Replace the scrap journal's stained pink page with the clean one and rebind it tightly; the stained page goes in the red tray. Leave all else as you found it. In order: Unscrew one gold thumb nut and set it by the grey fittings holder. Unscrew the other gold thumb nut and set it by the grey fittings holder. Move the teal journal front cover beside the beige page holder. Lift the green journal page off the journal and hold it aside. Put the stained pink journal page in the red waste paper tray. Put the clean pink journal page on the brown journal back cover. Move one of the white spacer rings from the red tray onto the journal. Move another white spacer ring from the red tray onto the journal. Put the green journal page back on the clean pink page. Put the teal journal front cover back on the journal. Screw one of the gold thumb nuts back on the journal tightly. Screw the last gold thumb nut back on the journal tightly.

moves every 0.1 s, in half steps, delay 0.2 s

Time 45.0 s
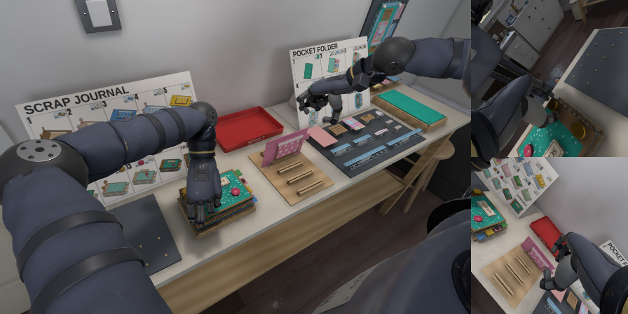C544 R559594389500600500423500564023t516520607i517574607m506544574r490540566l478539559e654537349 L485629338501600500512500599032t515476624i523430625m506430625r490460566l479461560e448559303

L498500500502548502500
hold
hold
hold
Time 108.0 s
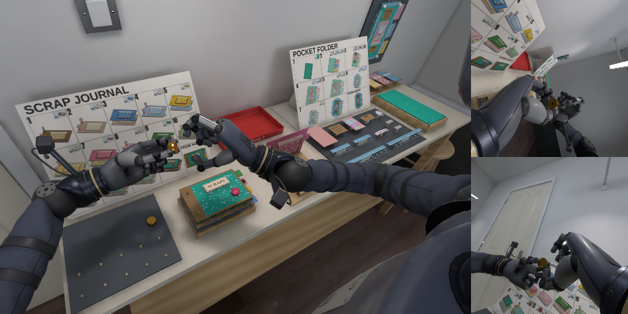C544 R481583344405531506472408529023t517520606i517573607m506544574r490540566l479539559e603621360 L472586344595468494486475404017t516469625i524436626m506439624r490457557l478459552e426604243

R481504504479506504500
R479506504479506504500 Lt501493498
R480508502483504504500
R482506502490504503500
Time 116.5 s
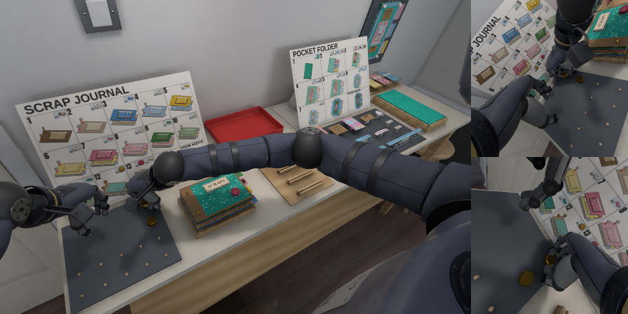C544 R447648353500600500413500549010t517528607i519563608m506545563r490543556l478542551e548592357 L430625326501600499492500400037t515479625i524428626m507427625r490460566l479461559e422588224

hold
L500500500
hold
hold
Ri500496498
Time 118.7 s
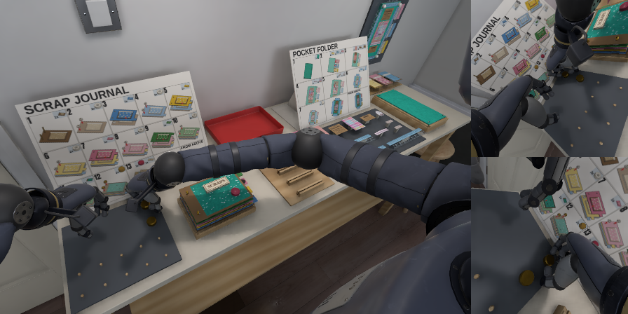C544 R447647353500600500413500549020t516522606i517571607m506544573r490540565l479539559e548592357 L430625326500600500492500400037t515479625i524428626m507427625r490460566l479461559e423588223

R506426501500502500500e504458517
R520418502500506500500e511452524
R540422505498510500500e524450531
R566438508498516500500e546460540
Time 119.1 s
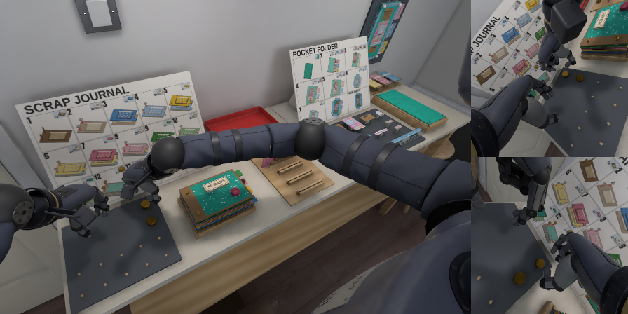C544 R449633354500600501414499551021t517521606i517572608m506544574r490540566l478539559e549584361 L430625326500600500492500400037t515479625i524428626m507427625r490460566l479461559e423588223

R585456512500524500500
R599474514500528498500
R607484515498532498500
R611496517498536498500 L500500500
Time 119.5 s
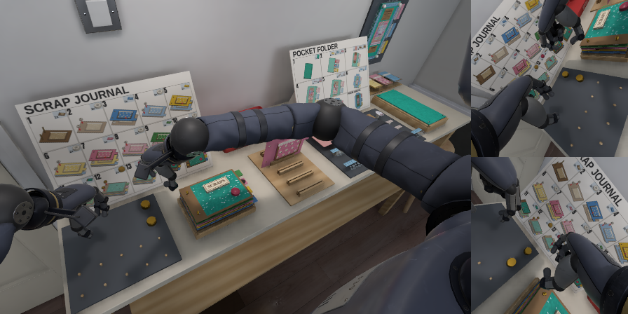C544 R466622356499600501423499564021t517521606i517572608m506544574r490540566l478539560e561579369 L430625326500600500492500400037t515479625i524428626m507427625r490460566l479461559e423588223

R605506519500536498500e569502526
R593516515500532498500e560504519
R575522513500526498500
R549530508498518498500
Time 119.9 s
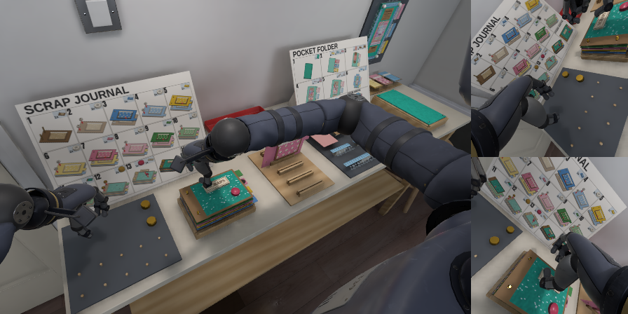C544 R487623359499600500441499581021t517521606i517572608m506544574r490540566l478539560e575580375 L430625326500600500492500400037t515479625i524428626m507427625r490460566l479461559e423588223

R528532503498510498500
R510526501
R502518500
hold
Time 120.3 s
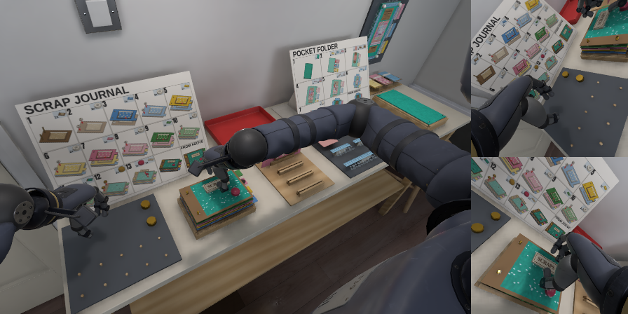C544 R495629361500600500449500586021t517521606i517572608m506544574r490540566l478539560e580583376 L430625326500600500492500400037t515479625i524428626m507427625r490460566l479461559e423588223

hold
R500500500
hold
R500502500
R500506500
R500510500
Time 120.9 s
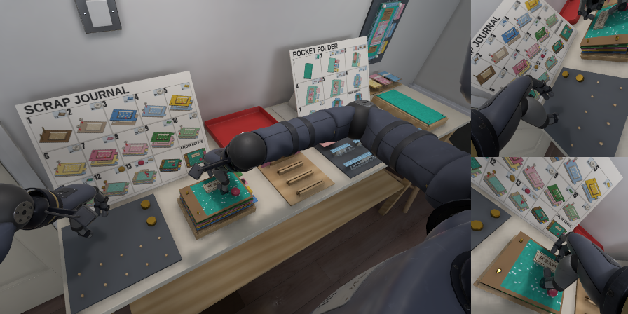C544 R495630361500600500449500586021t517521606i517572608m506544574r490540566l478539560e580584375 L430625326500600500492500400037t515479625i524428626m507427625r490460566l479461559e423588223

R500512500
R500510500
R500508500
R500506500
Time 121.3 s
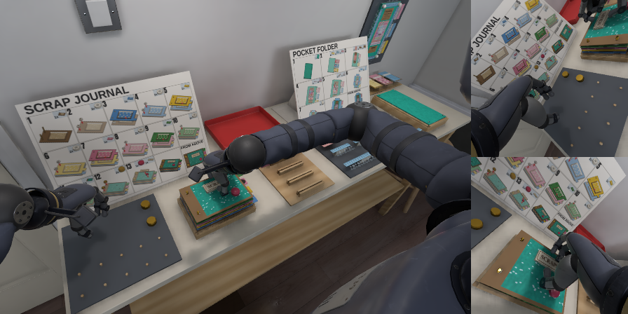C544 R494632361500600500449500586021t517521606i517572608m506544574r490540566l478539560e580585375 L430625326500600500492500400037t515479625i524428626m507427625r490460566l479461559e423588223

R500506500
R500506500
R500508500
R502508500
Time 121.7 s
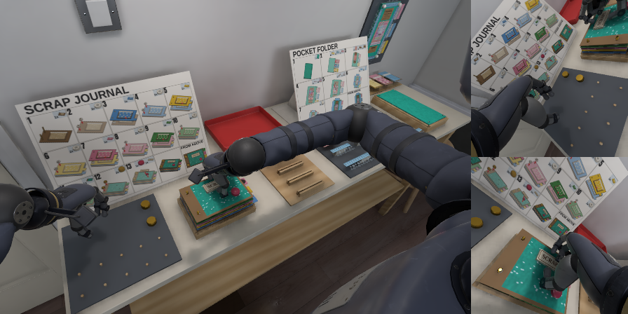C544 R494633361500600500449500586021t517521606i517572608m506544574r490540566l478539560e580586375 L430625326500600500492500400037t515479625i524428626m507427625r490460566l479461559e423588223

R502508498
R502508498500500500500i500501500
R500508498
hold
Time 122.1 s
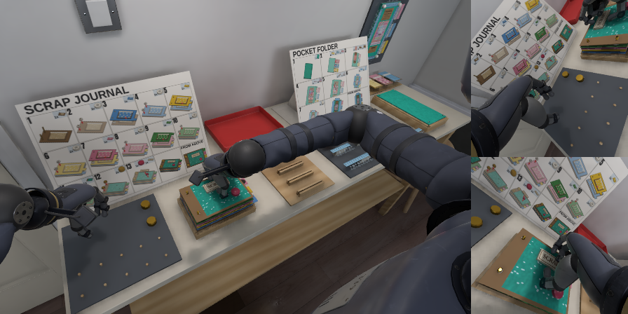C544 R494634361500600500449499586021t517521606i517572607m506544574r490540566l478539560e581587375 L430625326500600500492500400037t515479625i524428626m507427625r490460566l479461559e423588223

R500500500500500500500i500501501
hold
hold
hold
hold
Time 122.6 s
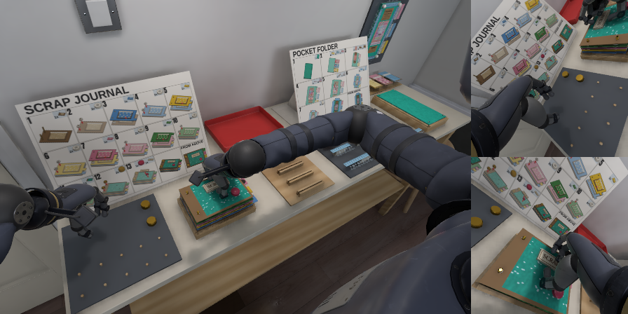C544 R494634361499600500449499586022t517521606i517572607m506544574r490540566l478539560e581587375 L430625326500600500492500400037t515479625i524428626m507427625r490460566l479461559e423588223

hold
Rt500502500i499499501 Lt500501500i500499500m500499500
Rt500505500i500495501 Lt500509500i500491500m500491500
Rt501505500 Lt500518500i500482500m500482500
Ri501495500 Lt500522500i500478500m500478500
R502502498t500499500i501495500
Rt500497500i501495500
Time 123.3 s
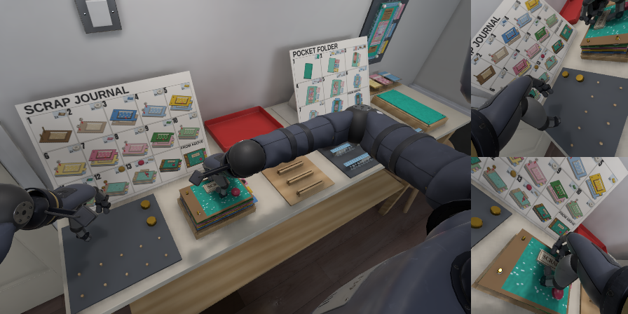C544 R494634361499600500449499586015t517525607i517568608m506544574r490540566l478539560e581587375 L430625326500600500492500400069t515495625i524411626m507411626r490460566l479461559e423588223

Ri500495500
Ri500495500
Rt500503499i500498499
Rt500507498i501495497m500500498r500501498l501500498
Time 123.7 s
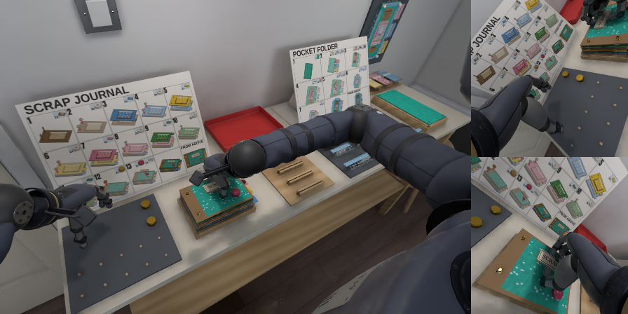C544 R494634361499600500449499586015t517523606i518563608m506544574r490540566l478539560e581587375 L430625326500600500492500400084t515503625i524404626m507403625r490460566l479461559e423588223

Rt501511497i502492496m500500497r500500497
Rt501510497i502491496m500500497l501500497
Rt501510496i502489495m500500497r500500497
Rm500500497r500500497l501500497
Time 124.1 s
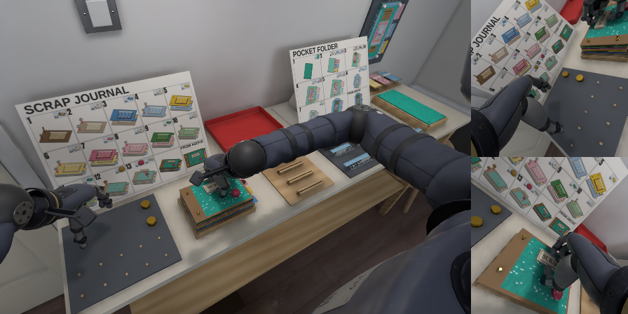C544 R495634360499600500449499586012t517527606i518563607m506544571r490540563l479539557e581587375 L430625326500600500492500400085t515503625i524404626m507403625r490460566l479461559e423588223

Rm500500497
Rm500500497r500500497l500500498
Rm500500497l500500498
hold
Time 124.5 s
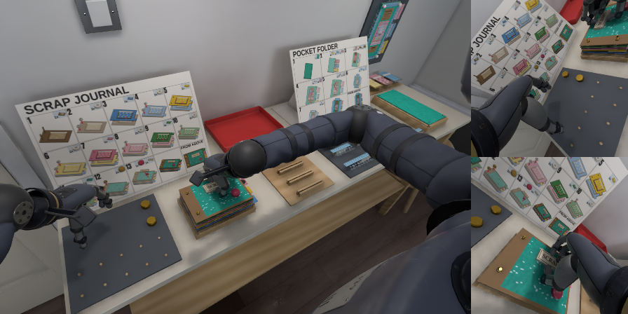C544 R495634360499600500449499586011t518527607i518564608m506544568r490540560l479539555e581587375 L430625326500600500492500400085t515503625i524404626m507403625r490460566l479461559e423588223

R500500502m500500497r500501498l500501498
R500496500
R500492500
R500486498m500501498r499501499l500501499
R502482498500498500500
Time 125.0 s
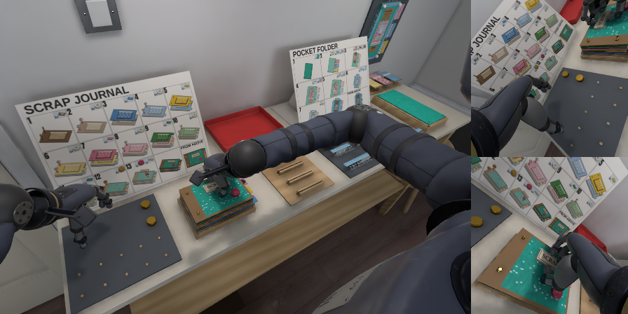C544 R495634361500600500449500586011t518527607i518564608m506544564r490541558l479540552e581586375 L430625326500600500492500400085t515503625i524404626m507403625r490460566l479461559e423588223

R500476500
R500476500r500501499l500501499
R500480500
R500486500
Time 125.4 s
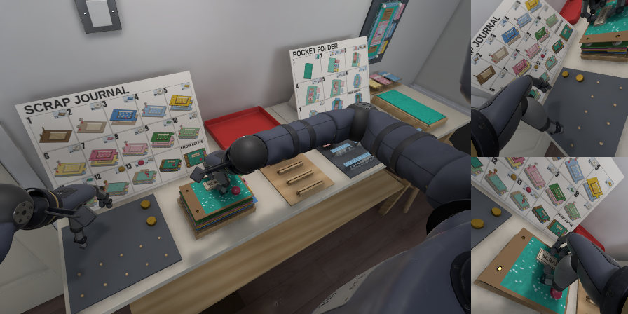C544 R495629361499600500448499585012t518527607i518564608m506545562r490541557l478541551e581584375 L430625326500600500492500400085t515503625i524404626m507403625r490460566l479461559e423588223

R500492500
R500496500
hold
hold
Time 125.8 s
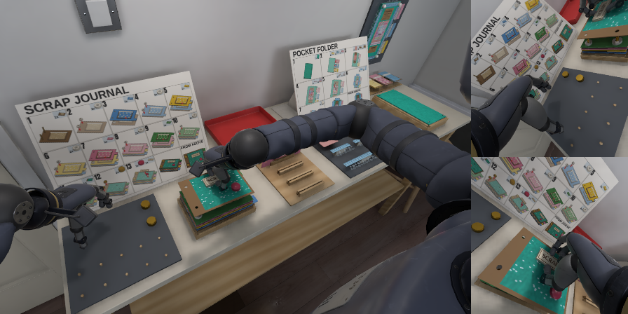C544 R495627360500600500448500585012t518527607i518564608m506545562r490542556l478542551e580583376 L430625326500600500492500400085t515503625i524404626m507403625r490460566l479461559e423588223

R512498501
R528498503
R552498506500500498500 L504498500
R571496509500498498500e567492510 L510498503500498500500
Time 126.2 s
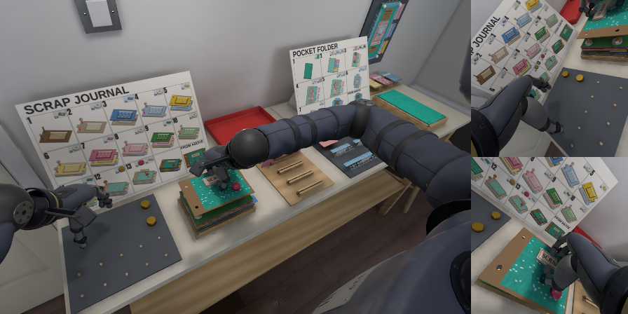C544 R496627361500600500448499585012t518527607i518564608m506545562r490542556l478542551e583583376 L430625326500600500492500400085t515503625i524404626m507403625r490460566l479461559e423588223

R587496513500496500500e590488509 L525496511500492500500
R597496516500496500500 L544494517500486500500
R600500522 L567490526500478500500
R597506530500498498500 L584488534500472500500
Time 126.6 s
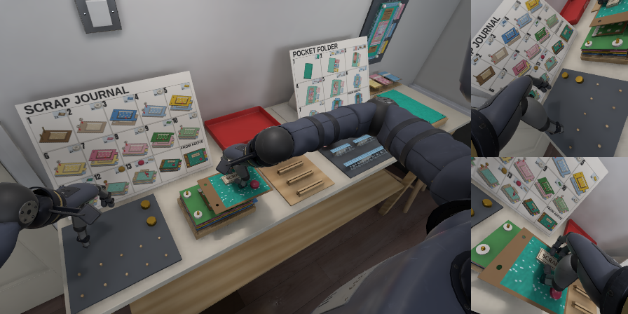C544 R512626363500600501447499585012t518527607i518564608m506545562r490542556l478542551e601582378 L433625327501600500496500400085t515503625i524404626m507403625r490460566l479461559e422590226

R592516539 L594488538500470500500
R589520547e615490467 L596488540500468502500
R587526549e611484461 L598488540500468502500
R585530548 L600490542500470500500
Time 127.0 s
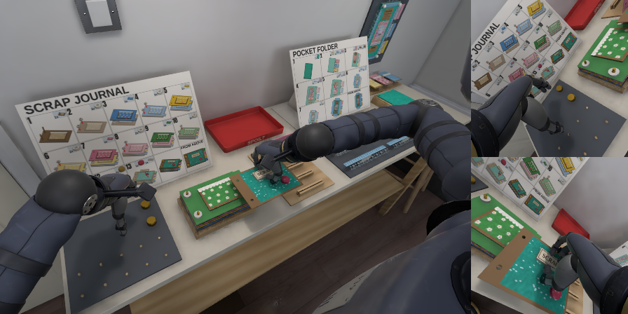C544 R532628370501600501445499584012t518527607i518564608m506545562r490542556l478542551e626581373 L451622334501600500516500401085t515503625i524404626m507403625r490460566l479461559e424597242

R583536548 L598494542500470500500
R577538546 L597496544500472500500
R564538536 L597502546500474500500
R549534528 L595506546500474500500e569510611
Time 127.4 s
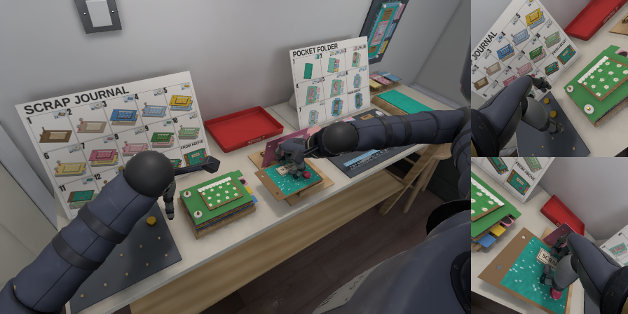C544 R550635380501600501445500584012t518527607i518564608m506545562r490542556l478542551e646579363 L472621344500600500538500408085t515503625i524404626m507403625r490460566l479461559e433605269

R530528518 L584510540500478500500e557488594
R515522508 L568514534502482502500e540474573
R504514502t499509495r500501500 L546522524502488502500e523476545
R500506500 L527524513500492500500e513490522
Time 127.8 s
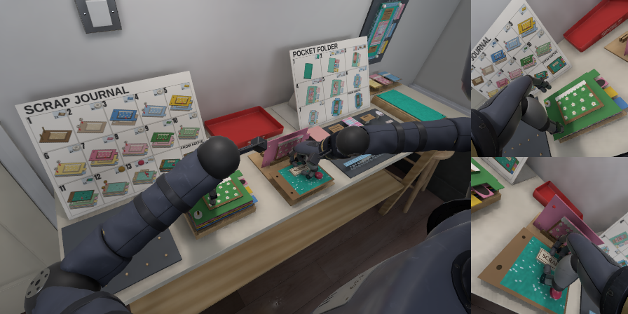C544 R559642386501600501445500584012t518527607i518564608m506545562r490542556l478542551e652578358 L491622353500600500554500416085t515503625i524404626m507403625r490460566l479461559e445604289

R498502498 L509520505
L504514500
L500508498
hold
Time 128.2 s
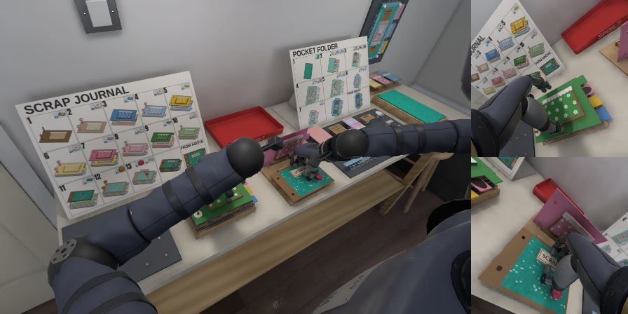C544 R560644386501600501446500584012t518528607i518564608m506545562r490543556l478542551e652578358 L497627356499600500558501419085t515503625i524404626m507403625r490460566l479461559e447603292

hold
hold
Rt500505498i501494498 L498510500t500496500i500504500m500505500
Rt500501500i500499500 L498518500
Rt500498500i500501500 L498516500i500504500m500505500
